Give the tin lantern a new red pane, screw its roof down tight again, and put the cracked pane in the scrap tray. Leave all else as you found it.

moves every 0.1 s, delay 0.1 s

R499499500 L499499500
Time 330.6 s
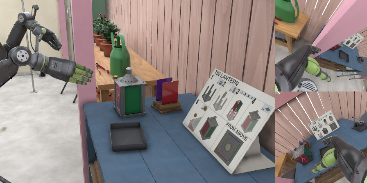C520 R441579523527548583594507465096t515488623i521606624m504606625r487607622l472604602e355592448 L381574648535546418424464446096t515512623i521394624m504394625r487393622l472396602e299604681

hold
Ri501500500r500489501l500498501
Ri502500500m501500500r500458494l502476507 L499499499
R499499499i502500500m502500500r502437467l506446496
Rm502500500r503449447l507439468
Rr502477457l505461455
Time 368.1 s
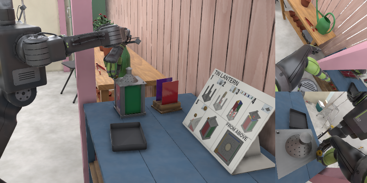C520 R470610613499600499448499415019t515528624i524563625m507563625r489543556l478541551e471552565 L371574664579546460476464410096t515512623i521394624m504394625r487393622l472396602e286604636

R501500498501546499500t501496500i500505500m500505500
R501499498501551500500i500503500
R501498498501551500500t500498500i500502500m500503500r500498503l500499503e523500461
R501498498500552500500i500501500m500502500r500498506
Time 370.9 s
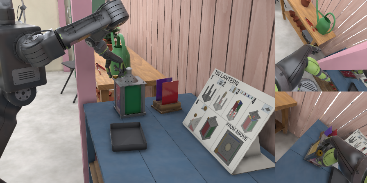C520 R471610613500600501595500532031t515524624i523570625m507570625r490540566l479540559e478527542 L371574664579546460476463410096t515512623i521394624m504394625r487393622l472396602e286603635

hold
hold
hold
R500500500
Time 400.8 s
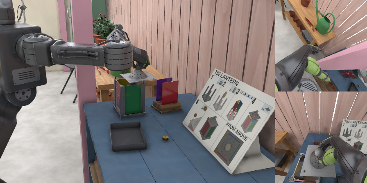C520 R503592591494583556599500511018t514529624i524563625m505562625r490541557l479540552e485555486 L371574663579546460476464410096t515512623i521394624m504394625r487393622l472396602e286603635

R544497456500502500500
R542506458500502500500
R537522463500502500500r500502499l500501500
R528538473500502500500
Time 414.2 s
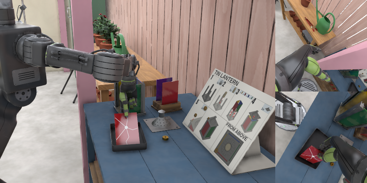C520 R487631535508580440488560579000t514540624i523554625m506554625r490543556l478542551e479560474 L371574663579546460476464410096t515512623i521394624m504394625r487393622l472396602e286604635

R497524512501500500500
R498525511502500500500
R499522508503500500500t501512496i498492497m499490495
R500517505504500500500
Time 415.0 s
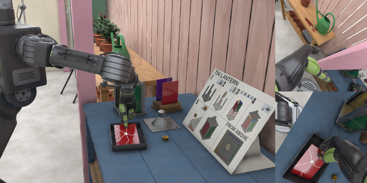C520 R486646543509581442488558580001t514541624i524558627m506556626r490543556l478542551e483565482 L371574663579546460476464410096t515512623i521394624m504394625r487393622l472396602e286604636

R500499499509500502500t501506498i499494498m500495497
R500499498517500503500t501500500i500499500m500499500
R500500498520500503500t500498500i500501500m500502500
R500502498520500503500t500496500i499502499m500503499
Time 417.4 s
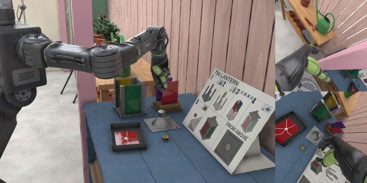C520 R529597537538586466482543589032t515523624i523570626m506570625r490540566l479539559e478555472 L371574663579546460476464410096t515512623i521394624m504394625r487393622l472396602e286603636

R509490498497499497500
hold
R500499500
hold
B500500501
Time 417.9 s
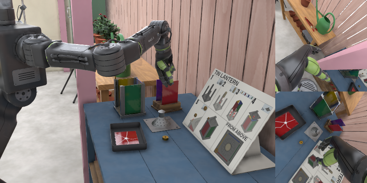C520 R532594537541584464482546587032t515523624i523570626m506570625r490540566l479539559e479555473 L371574663579546460476464410096t515512623i521394624m504394625r487393622l472396602e286603635

B500500507
B500500519
B500500534
B500500547
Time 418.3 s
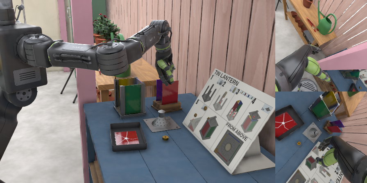C520 R532594545542584467477545586032t515523624i523570626m506570625r490540566l479539559e482555480 L365574663581546464481464409096t515512623i521394624m504394625r487393622l472396602e281603631

B500500558
B500500566
B500500572
B500500574
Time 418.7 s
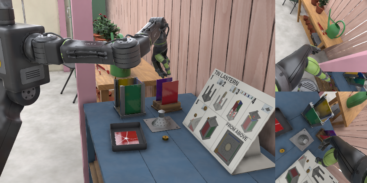C520 R530594573547584474464546581032t515523624i523570626m506570625r490540566l479539559e491555496 L346574662586546478496464407096t515512623i521394624m504394625r487393622l472396602e271603619

B500500574
B500500571
R499499499 B500500566
B500500557
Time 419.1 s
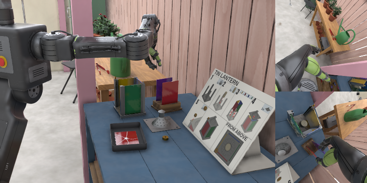C520 R520594611552584486445546570032t515523624i523570626m506570625r490540566l479539559e500555531 L319574654589546499518464409096t515512623i521394624m504394625r487393622l472396602e255604591

B500500546
B500500533
B500500519
hold
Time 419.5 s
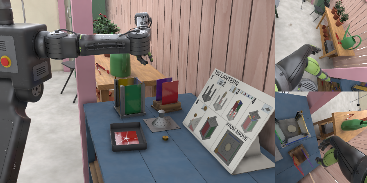C520 R512594627553584491438546564032t515523624i523570626m506570625r490540566l479539559e501555544 L308574648588546509527464411096t515512623i521394624m504394625r487393622l472396602e252604580

hold
hold
hold
hold
R507502495502503504500
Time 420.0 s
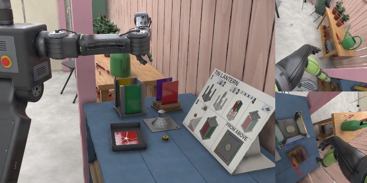C520 R512594627553584492438546564032t515523624i523570626m506570625r490540566l479539559e501555545 L308574648588546509528464411096t515512623i521394624m504394625r487393622l472396602e251603579

R517505490503506508500
R528509483505509513500
R536512479507512517500
R543514475508515520500
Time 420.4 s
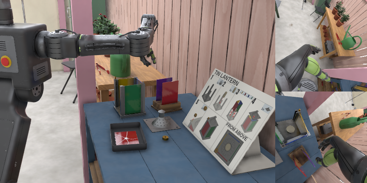C520 R518597624543590491439536571032t515523624i523570626m506570625r490540566l479539559e501556541 L308574648588546509528464411096t515512623i521394624m504394625r487393622l472396602e251603579

R545515473508516522500
R543515474508515521500
R537515478507513518500
R523514487504508511500
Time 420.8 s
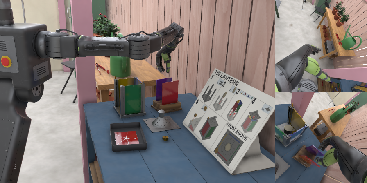C520 R538605612508600497452506587032t515523624i523570626m506570625r490540566l479539559e501558538 L308574648588546509528464411096t515512623i521394624m504394625r487393622l472396602e251603579

R511513494502504505500
R502508498
R500502499
R499499499
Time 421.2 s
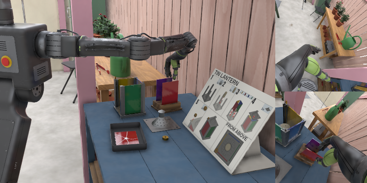C520 R542610610500600500456500590032t515523624i523570626m506570625r490540566l479539559e501559540 L308574648588546509528464411096t515512623i521394624m504394625r487393622l472396602e251603579

hold
hold
R498506500t500504500i500494500m500495500
R498513500
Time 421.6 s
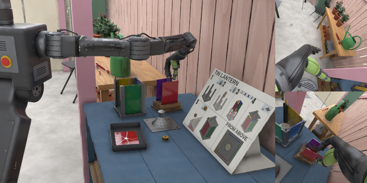C520 R542611610500600500456500590030t515524624i523569626m506569625r490540566l479539559e501559540 L308574648588546509528464411096t515512623i521394624m504394625r487393622l472396602e251603579

R498516500t500504500i500494500m500495500
R498515500t500504500m500496500
R499513500t500504500
R499511500t500503499i500497499m500498499
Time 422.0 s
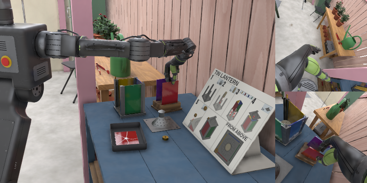C520 R542618610500600500456500590019t515529624i523563626m506563625r490540566l479539559e501561540 L308574648588546509528464411096t515512623i521394624m504394625r487393622l472396602e251603579

R499506500t500501500i500500499m500499500
Rm500501500
Rm500501501
hold
Ri500500501
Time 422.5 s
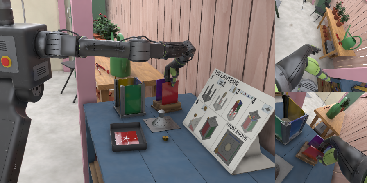C520 R542620610500600500457500590018t515530624i524563626m506563626r490540566l479539559e501562541 L308574648588546509528464411096t515512623i521394624m504394625r487393622l472396602e251603579

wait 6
R499498500
hold
hold
hold
R499499500t500505500i500494499m500494499
hold
Ri500494500m500494500
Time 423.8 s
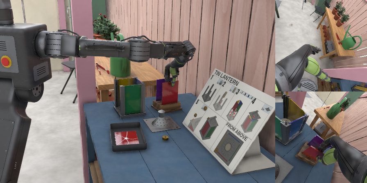C520 R542619610500600500457500590010t515534624i524559625m506559625r490540566l479539559e501561540 L308574648588546509528464411096t515512623i521394624m504394625r487393622l472396602e251603579

Rt500504500i500496500m500495500
Rt500504500i500496500m500495500
Rt500504500i500495500m500495500
Ri500495500m500496500
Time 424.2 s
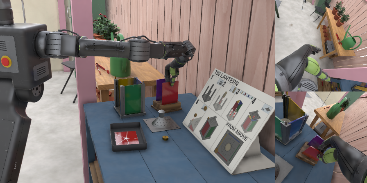C520 R542619610500600500457500590002t515537625i524554626m506554626r490540566l479539559e501561540 L308574648588546509528464411096t515512623i521394624m504394625r487393622l472396602e251603579

Rt500505498i499499499m500498498
Rt501512496i499497498m500496497r500500497l500500498
Rt502516494i498496497m499495496
R499493500t502514495m499494497r500500497l501500497
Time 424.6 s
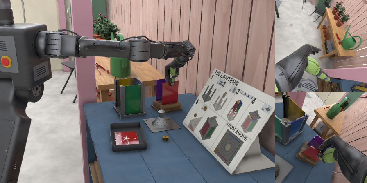C520 R542620610500600500456500590000t515539624i523554625m506553625r490540564l479539558e501561541 L308574648588546509528464411096t515512623i521394624m504394625r487393622l472396602e251603579

R499484500t501514495i499493497m499493496r500500497
R499474499r500500497l501501498
R499468499m500493497r500500497l500500498
R498465500500502500500r500500497l500500498
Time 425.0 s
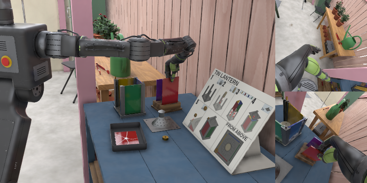C520 R542611610500600500457500590000t515539624i524553625m506553625r490540561l479540555e501560539 L308574648588546509528464411096t515512623i521394624m504394625r487393622l472396602e251603579

R498463501500506500500
R498456501500511500500r500501498l500501498
R497447501500515500500
R494441502500519500500
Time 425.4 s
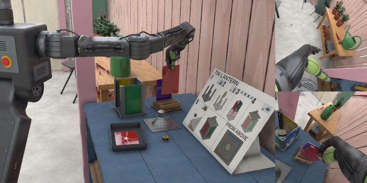C520 R541592610500600500470500595000t515539624i524553625m507553625r491540558l479540553e500556536 L308574648588546509528464411096t515512623i521394624m504394625r487393622l472396602e251603579

R491440505500521500500r499501498l500501499
R485448510500523500500
R479465516500524500500
R476479519500524500500t502514495m499492496r500502499l500501499
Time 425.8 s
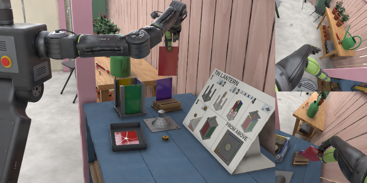C520 R537573613500600500499500600000t515539624i524553625m507553625r490541556l478541552e500554534 L308574648588546509528464411096t515512623i521394624m504394625r487393622l472396602e251603579

R476487519501521500500
R480492516501516501500
R484494512500512501500e500496502 Le500500500
R490496507500507500500
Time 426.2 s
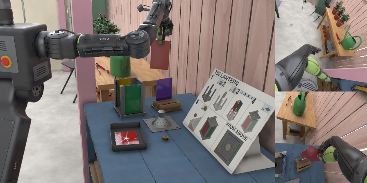C520 R527568621500600500528500596000t515539624i524553625m506553625r490543556l478542551e500553534 L308574648588546509528464411096t515512623i521394624m504394625r487393622l472396602e251603579

hold
hold
R499499500
hold
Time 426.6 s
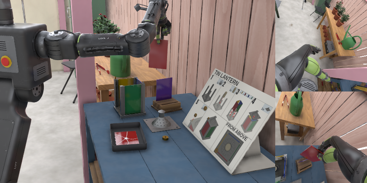C520 R526568622500600500531500595000t515539624i524553625m506553625r490543556l478542551e500553534 L308574648588546509528464411096t515512623i521394624m504394625r487393622l472396602e251603579

hold
hold
R498498501
R498498503 B500500498
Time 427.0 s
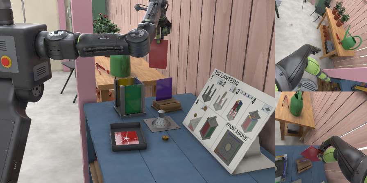C520 R526568622500600500530500595000t515539624i524553625m506553625r490543556l478542551e500553534 L308574648588546509528464411096t515512623i521394624m504394625r487393622l472396602e251603579

R497498504 B500500496
R496499505500499500500 B500500494
R495499507500498500500 B500500493
R495498509500498500500 B500500492
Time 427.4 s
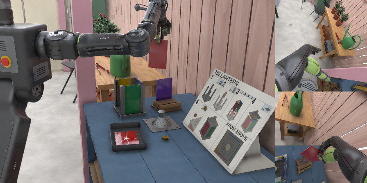C520 R526568622500600500531500595000t515539624i524553625m506553625r490543556l478542551e500553534 L310574649588546507526464411096t515512623i521394624m504394625r487393622l472396602e252603581

R495498511500498500500 B500500490
R493498513500498500500 B500500488
R492499514500498500500 B500500487
R492499515500497500500 B500500486
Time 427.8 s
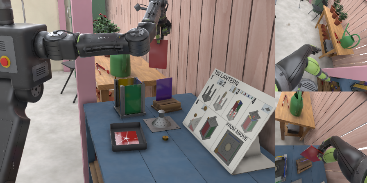C520 R526568622500600500531500595000t515539624i524553625m506553625r490543556l478542551e500552534 L313574650589546505524464410096t515512623i521394624m504394625r487393622l472396602e253603584

R492498517500497500500 B500500485
R490498518500497500500 B500500483
R489498519500496500500 B500500482
R489498520501496500500 B500500481
